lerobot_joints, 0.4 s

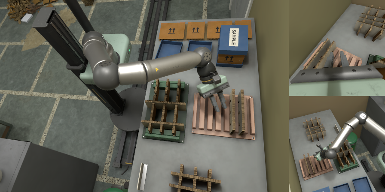R joints 59 64 74 100 -114 77 -76, 646 -255 995, 39 -61 -68, -84 -54 0, 21. Torso joints 542. Camera 557 -599 1797, -26 41 -88, 96 17 -21
{"j1.pos": 58.9, "j2.pos": 64.0, "j3.pos": 73.7, "j4.pos": 99.8, "j5.pos": -114.1, "j6.pos": 77.4, "j7.pos": -76.0, "grip.pos": 19, "t1.pos": 542.1}

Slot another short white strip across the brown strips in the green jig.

{"j1.pos": 47.2, "j2.pos": 67.6, "j3.pos": 69.7, "j4.pos": 83.2, "j5.pos": -110.5, "j6.pos": 88.5, "j7.pos": -69.5, "grip.pos": 19, "t1.pos": 542.1}
